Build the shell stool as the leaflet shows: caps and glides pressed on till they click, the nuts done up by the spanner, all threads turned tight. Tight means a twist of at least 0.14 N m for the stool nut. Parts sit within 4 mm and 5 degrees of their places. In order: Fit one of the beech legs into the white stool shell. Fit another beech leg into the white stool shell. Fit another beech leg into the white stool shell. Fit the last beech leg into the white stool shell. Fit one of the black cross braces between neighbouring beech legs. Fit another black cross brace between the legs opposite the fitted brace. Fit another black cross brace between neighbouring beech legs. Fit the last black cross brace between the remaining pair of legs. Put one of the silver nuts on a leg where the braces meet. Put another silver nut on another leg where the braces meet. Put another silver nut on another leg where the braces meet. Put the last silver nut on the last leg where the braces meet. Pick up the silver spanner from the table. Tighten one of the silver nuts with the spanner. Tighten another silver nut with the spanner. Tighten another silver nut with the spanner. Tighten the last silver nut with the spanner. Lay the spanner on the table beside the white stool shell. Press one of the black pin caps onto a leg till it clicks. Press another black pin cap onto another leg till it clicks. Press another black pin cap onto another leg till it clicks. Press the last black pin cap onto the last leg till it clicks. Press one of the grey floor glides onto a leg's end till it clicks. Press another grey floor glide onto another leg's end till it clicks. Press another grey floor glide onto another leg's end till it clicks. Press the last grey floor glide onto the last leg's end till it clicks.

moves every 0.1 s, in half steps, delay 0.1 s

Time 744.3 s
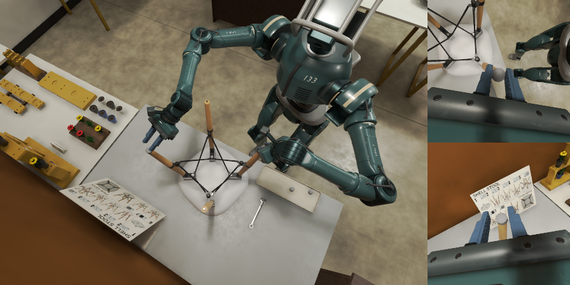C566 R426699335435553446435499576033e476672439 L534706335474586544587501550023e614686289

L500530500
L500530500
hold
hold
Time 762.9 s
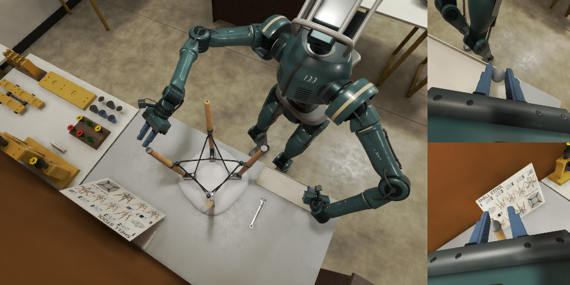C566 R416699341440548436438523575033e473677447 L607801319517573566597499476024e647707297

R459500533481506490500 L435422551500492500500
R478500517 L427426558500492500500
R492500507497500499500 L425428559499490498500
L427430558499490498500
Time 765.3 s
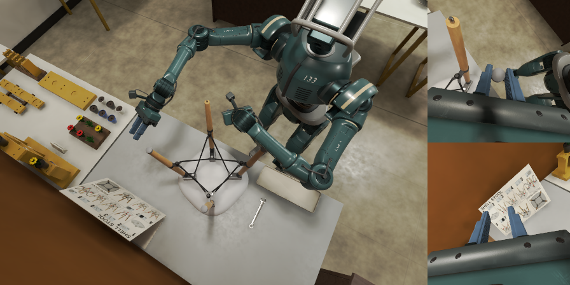C566 R411699346441545433441533574033e472680451 L500709381482574565596500527024e569692305

L401464513503488501500
L420470509503490501500
L441478506503492501500
L467488503501494502500
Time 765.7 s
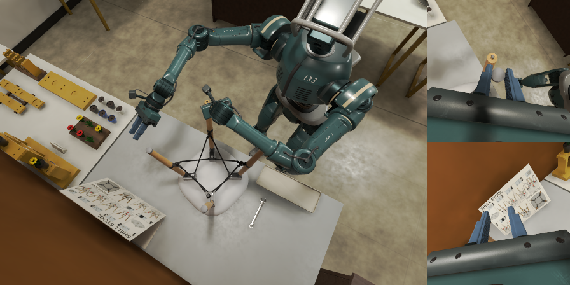C566 R410699346441545433441533574033e472680451 L483702384478572566594498534024e558687316

hold
hold
hold
hold
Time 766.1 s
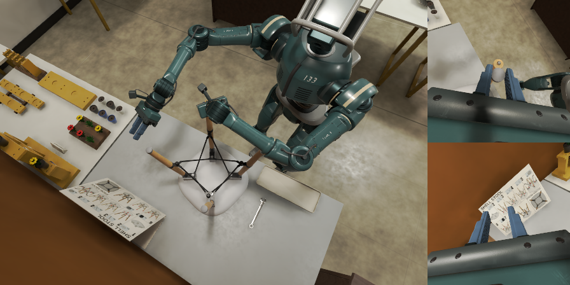C566 R411699346441545433441533574033e472680451 L482701384476572565594499535024e558686316

hold
L496500509
L491500521
L487500533
L486502536501500502500
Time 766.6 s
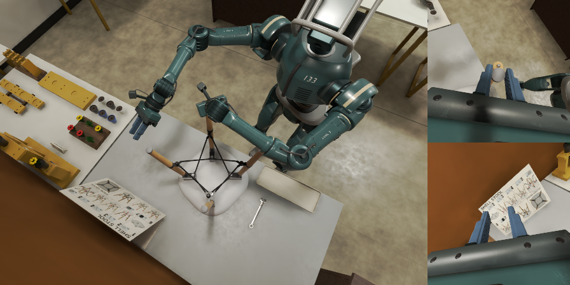C566 R410699346441545433441533574033e472680451 L480701387476572565594499535024e555686319

L492508523
L498514508
L500514500
L500510500
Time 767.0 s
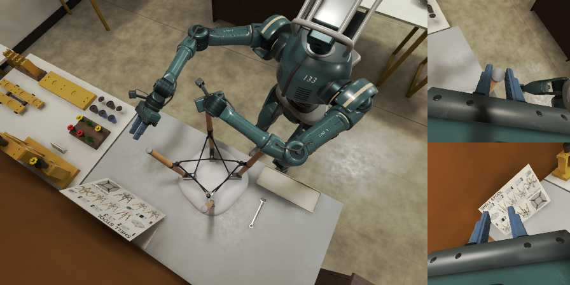C566 R411699346441545433441533574033e472680451 L479703391476571566594499535024e554687320

L500510500
L500514500
L500516500
L500516500
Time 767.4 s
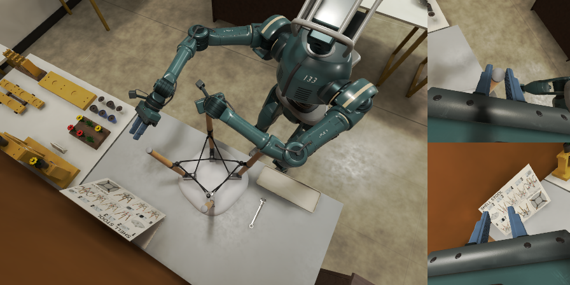C566 R411699346441545433441533574033e472680451 L479706391476571566594500535024e555688320

L500524500
L500530500
hold
hold
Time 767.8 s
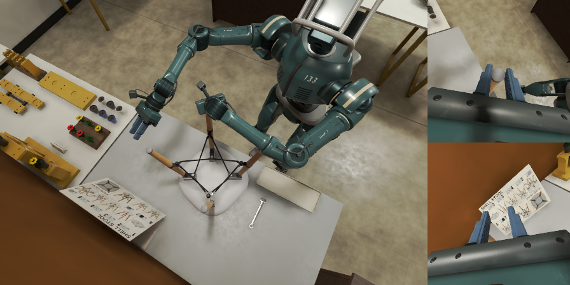C566 R411698346441545433441532574033e472680451 L479706391474570567594501535024e555689319

hold
L500516500498500497500
L500506500500500500500
L500500500
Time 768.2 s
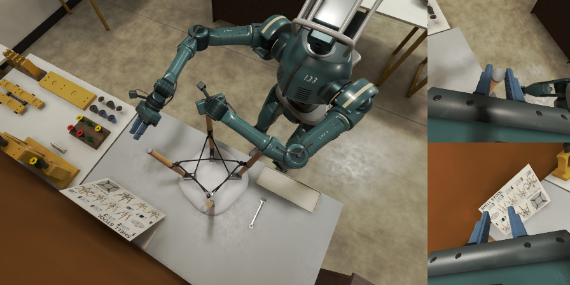C566 R411699346441545433441533574033e472680451 L479706391474570567594501535024e555690319

L500494500
hold
hold
hold
L500496500500500500510
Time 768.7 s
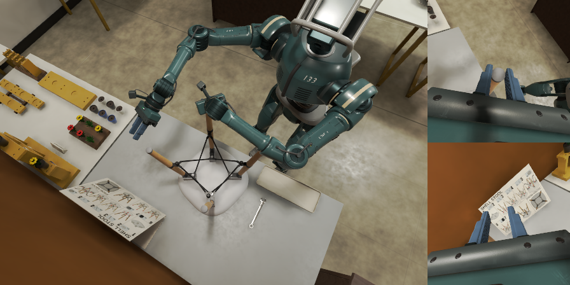C566 R410699346441545433441533574033e472680451 L479706391474570567594501535024e555689319

L500500500500500500509
hold
hold
hold
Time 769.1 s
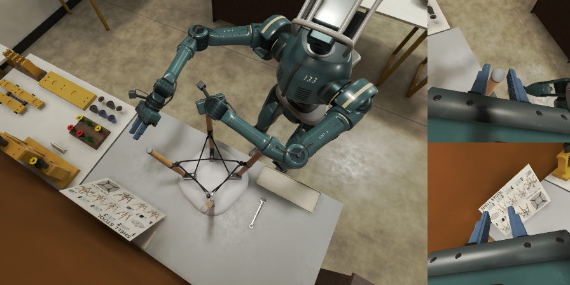C566 R410699346441545433441533574033e472680451 L479706391474570567594501535033e555689319

hold
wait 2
R485500513494504497500 L501478495
R466498529488510491500 L505454488501500502500
R452498541483514487500 L516434488505502504500
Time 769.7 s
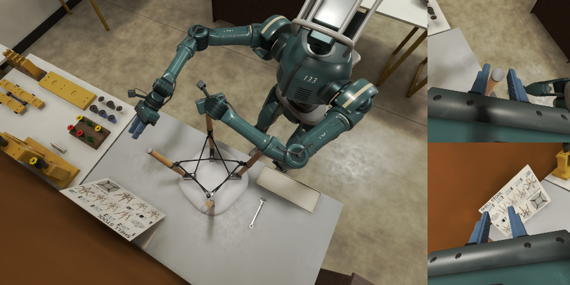C566 R407698349440544433445538574033e472681453 L480701390474570567594501535033e556687319

R450496545480516486500 L529422490510506506500
R456498539481514488500e498502517 L536420495513506506500
R463498533485510490500e499502514 L538422501514506508500
R480498518491506496500 L534436503512506509500
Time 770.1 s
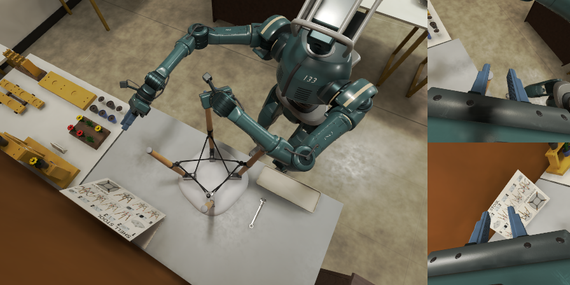C566 R397698357437541434457552573033e472682457 L487684389473562574595503531033e559683314

R492500507497502499500 L526454501508506507500
L514476501
hold
hold
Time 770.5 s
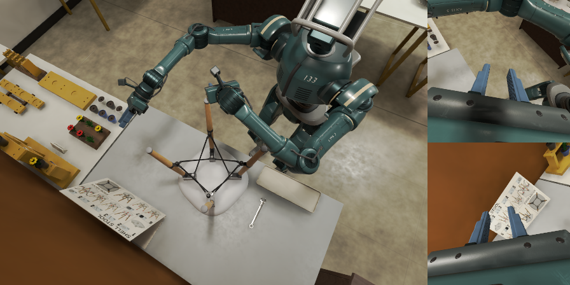C566 R396698358437540434457553573033e472683457 L491677389474559577596505529033e561682313

L498500501
hold
hold
L500500500501500502500
hold
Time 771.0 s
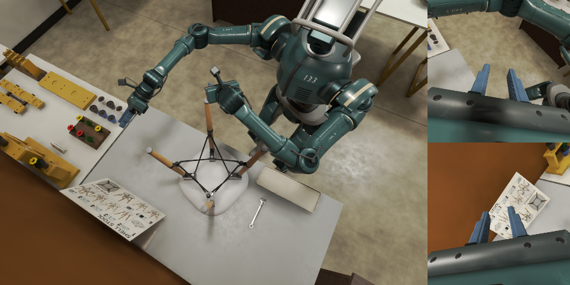C566 R396698358437540434457553573033e472683457 L491677389474558577596505529033e561682313

hold
hold
hold
hold
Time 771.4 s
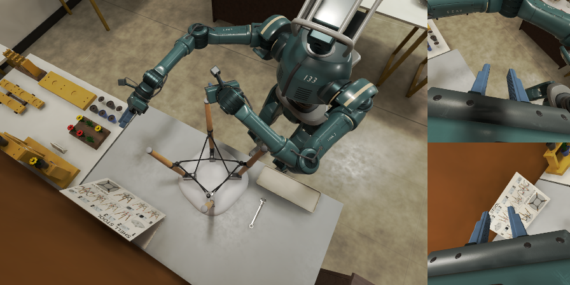C566 R396698358437540434457553573033e472683457 L491677389473558577596505529033e561682313

hold
hold
hold
hold
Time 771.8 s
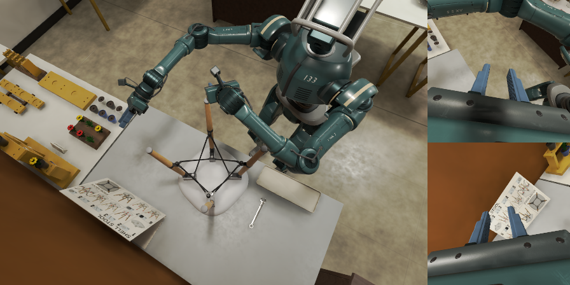C566 R396698358437540434457553573033e472683457 L491677389473558577596505529033e561682313

done
